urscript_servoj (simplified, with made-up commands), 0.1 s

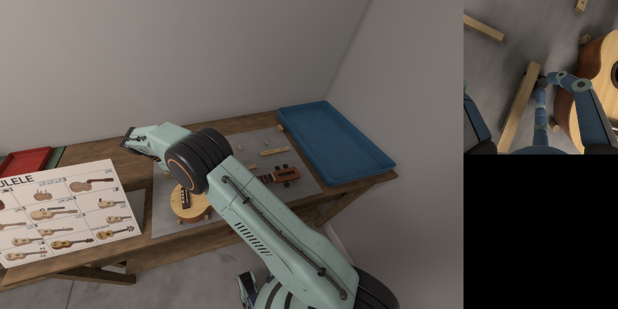R joints -37 55 58 -30 84 -130, 499 258 54, -3 -55 -84, -100 6 0, 89, tips 0 -119 121, 17 9 147, -17 9 147. Torso joints 263. Base. Camera 48 190 667, 62 -16 -77, -26 -97 0
servoj([-0.6410, 0.9683, 1.0151, -0.5199, 1.4703, -2.2618])
rq_move(96)
set_thumb([0.000, -0.119, 0.121])
set_index([0.017, 0.009, 0.147])
set_middle([-0.017, 0.009, 0.147])
set_torso([0.263])
set_base([0.000, 0.000, 0.0000])

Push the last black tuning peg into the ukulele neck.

servoj([-0.6398, 0.9772, 1.0178, -0.5207, 1.4576, -2.2570])
